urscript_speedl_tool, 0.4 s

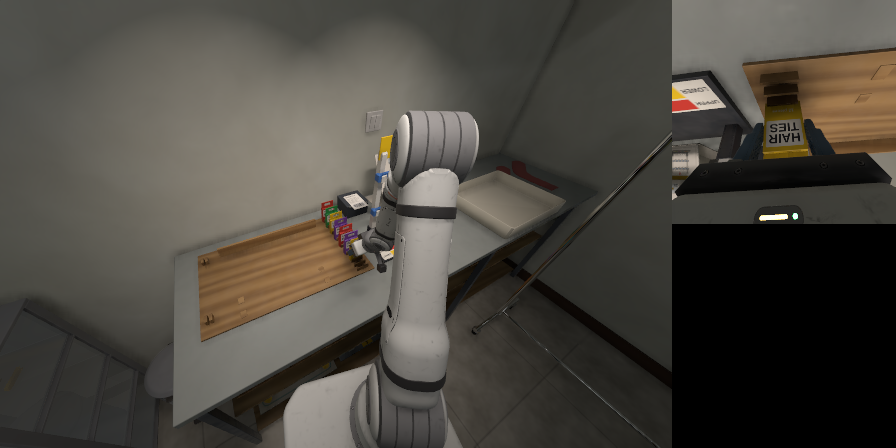R 84 643 580, -25 82 51, -90 -1 -44, 57. Base. Head -14 41. Camera 715, 0 66 75, 100 0 0

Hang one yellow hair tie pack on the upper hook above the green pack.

speedl(in_tool([-0.024, -0.063, -0.130, 0.01, -0.09, -0.01]), a=5)
rq_move(130)
set_base([0.000, 0.000, 0.000])
set_head([0.00, 0.00])
